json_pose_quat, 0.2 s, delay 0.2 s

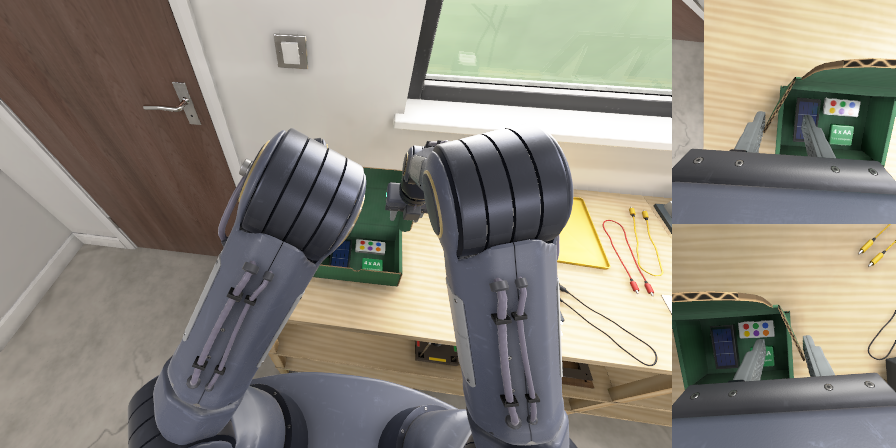R 545 -109 176, 27 0 -96, 0 -100 0, 46. L 545 105 176, 27 0 -96, -2 -100 0, 46. Base. Head 6 52. Camera 49 8 766, 61 7 -79, 11 -99 0
{"right": {"position": [0.545, -0.109, 0.176], "rotation": [0.000, 0.991, 0.000, 0.136], "gripper": 0.046}, "left": {"position": [0.545, 0.105, 0.176], "rotation": [0.000, 0.990, -0.009, 0.138], "gripper": 0.046}, "base": [0.000, 0.000, 0.000], "head": [0.106, 0.910]}

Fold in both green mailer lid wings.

{"right": {"position": [0.543, -0.147, 0.219], "rotation": [-0.050, 0.950, 0.266, 0.155]}, "left": {"position": [0.544, 0.144, 0.218], "rotation": [0.050, 0.948, -0.274, 0.154]}, "head": [0.104, 0.910]}
